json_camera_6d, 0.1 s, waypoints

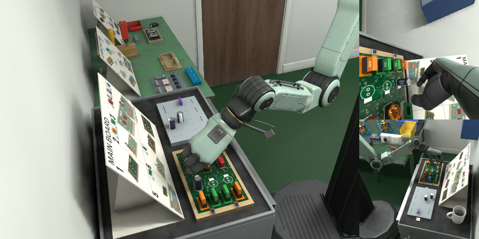R 43 125 873, -38 49 78, -61 51 -61, 14, tips 19 33 149, 20 79 150, 8 53 84, -13 48 78. Camera 710, -8 -79 -61
{"arm": {"position": [0.043, 0.125, 0.873], "rotation": [0.700, 0.707, -0.107, -0.606, 0.507, -0.613], "gripper": 0.014, "thumb": [0.019, 0.033, 0.149], "index": [0.020, 0.079, 0.150], "middle": [0.008, 0.053, 0.084], "ring": [-0.013, 0.048, 0.078]}}

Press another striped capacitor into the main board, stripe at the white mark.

{"arm": {"position": [0.033, 0.100, 0.895], "rotation": [0.775, 0.631, -0.029, -0.477, 0.555, -0.681], "gripper": 0.014, "thumb": [0.019, 0.033, 0.149], "index": [0.020, 0.079, 0.150], "middle": [0.008, 0.053, 0.087], "ring": [-0.013, 0.048, 0.079]}}
